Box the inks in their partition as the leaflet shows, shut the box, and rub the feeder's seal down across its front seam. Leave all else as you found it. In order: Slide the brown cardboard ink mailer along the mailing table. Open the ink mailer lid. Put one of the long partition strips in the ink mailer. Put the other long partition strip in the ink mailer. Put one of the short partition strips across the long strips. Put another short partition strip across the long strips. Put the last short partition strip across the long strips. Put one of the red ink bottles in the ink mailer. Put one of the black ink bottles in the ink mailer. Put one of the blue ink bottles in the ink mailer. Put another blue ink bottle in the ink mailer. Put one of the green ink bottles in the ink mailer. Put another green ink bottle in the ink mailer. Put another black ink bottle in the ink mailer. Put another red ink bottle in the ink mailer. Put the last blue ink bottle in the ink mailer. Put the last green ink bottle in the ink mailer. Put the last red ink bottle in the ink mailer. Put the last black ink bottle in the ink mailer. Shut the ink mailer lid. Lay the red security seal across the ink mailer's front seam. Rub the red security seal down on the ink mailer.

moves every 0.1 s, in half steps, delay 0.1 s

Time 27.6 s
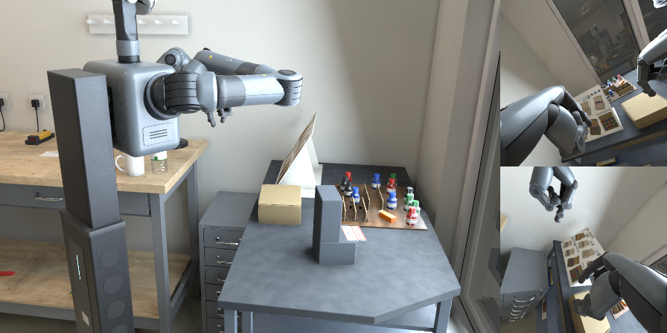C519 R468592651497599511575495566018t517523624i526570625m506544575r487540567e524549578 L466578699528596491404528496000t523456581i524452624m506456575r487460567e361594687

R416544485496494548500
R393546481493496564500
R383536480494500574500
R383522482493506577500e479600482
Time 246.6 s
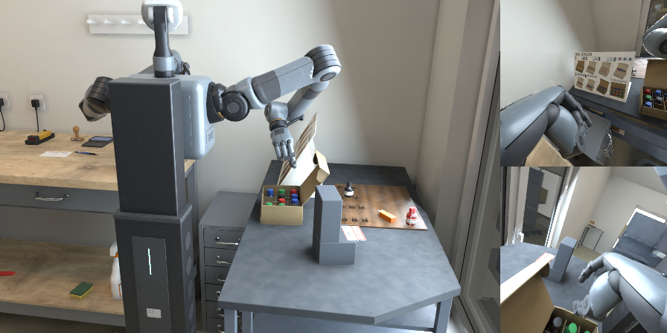C519 R540615625523593471496471404021t517520623i526572625m506544574r487541566e550527600 L451589703514595471427490432000t524456580i523453624m506456575r487460567e347586690

R621442517481460530500e457436498
R631472523483464536500e485478505
R637506526486472539500e512514517
R637532526489478540500e526534531
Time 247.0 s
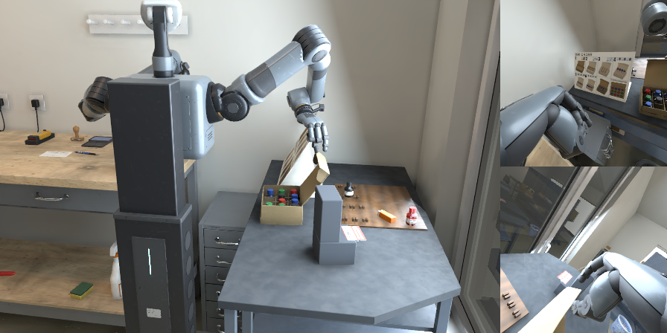C519 R569609630504593463532464412021t517520623i526572625m506544575r487541566e546521601 L451589702514595471427490432000t524456580i523453624m506456575r487460567e347586690

R635550516494480536500e530546532
R631556504498482530500e539568509
R628556491502482525500
R627560474505484521500
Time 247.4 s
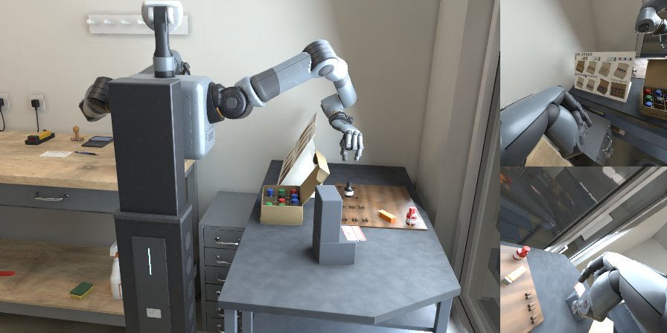C519 R596620631487591461550472418021t517520623i526572625m506544575r487541566e554535603 L451589703514595471427490432000t524456580i523453624m506456575r487460567e347586690

R623564463508484516500
R618566456510486511500
R614564451512486509500
R612562445513486506500
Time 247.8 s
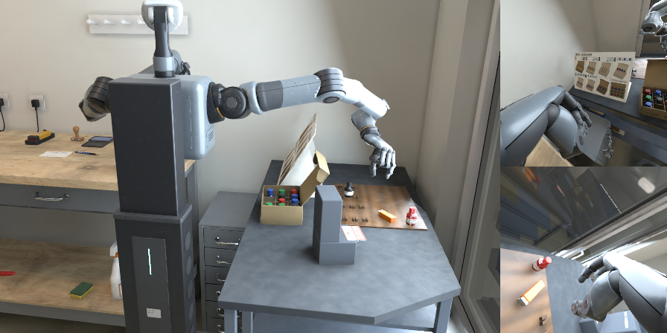C519 R618632623482592466559482421021t517520623i526572625m506544575r487541566e559553598 L451589702514595471427490432000t524456580i523453624m506456575r487460567e347586690

R608560447512486504500
R599558450512488504500
R568554465510490503500
R537544478
